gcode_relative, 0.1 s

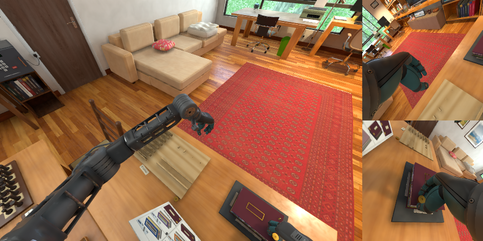R 388 -333 73, 1 -1 -100, 63 78 0, 22, tips 15 28 124, 24 65 125, 6 66 124, -10 43 56. L 645 72 280, -2 3 -100, -73 69 3, 20, tips 15 -29 125, 24 -64 126, 6 -65 125, -10 -41 66. Base. Camera 233 28 818, 62 24 -75, 36 -93 0

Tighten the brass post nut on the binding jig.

T1 G91 G1 X0.8 Y0.5 Z0.1 A-0.1 B0.0 C5.2 S26.7
